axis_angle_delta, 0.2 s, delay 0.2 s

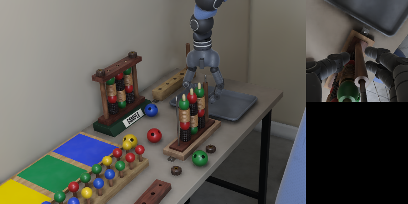R 619 -163 126, -2 1 -100, -84 -54 2, 28, tips 0 -25 177, 15 24 178, -15 27 178. Base. Camera -247 945 840, 63 -62 -46, -73 -68 -7

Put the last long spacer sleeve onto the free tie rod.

position: 0.0 0.0 7.2; gripper: 3.4; thumb: 0.0 -0.3 0.0; index: 0.0 0.3 0.0; middle: 0.0 0.0 0.0
base: 0.0 0.0 0.0
